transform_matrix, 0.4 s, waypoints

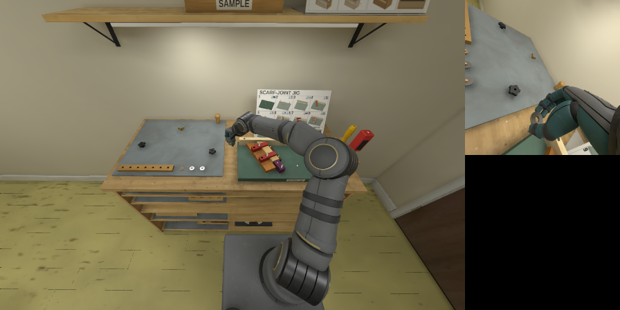R 580 167 1002, 0 0 -100, 87 49 0, 20, tips 12 22 105, 20 54 105, 6 54 105. Base. Head 0 49. Camera 18 159 1544, 66 0 -75, 0 -100 0
matrix: -0.491 0.871 0.002 0.580 0.871 0.491 0.002 0.167 0.001 0.003 -1.000 1.002; gripper: 0.020; thumb: 0.012 0.022 0.105; index: 0.020 0.054 0.105; middle: 0.006 0.054 0.105
base: 0.000 0.000 0.000
head: 0.000 0.849

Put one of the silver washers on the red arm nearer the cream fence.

matrix: -0.498 0.867 0.002 0.616 0.867 0.498 -0.006 0.033 -0.007 -0.001 -1.000 0.996; gripper: 0.006; thumb: 0.012 0.028 0.104; index: 0.019 0.051 0.104; middle: 0.006 0.051 0.104
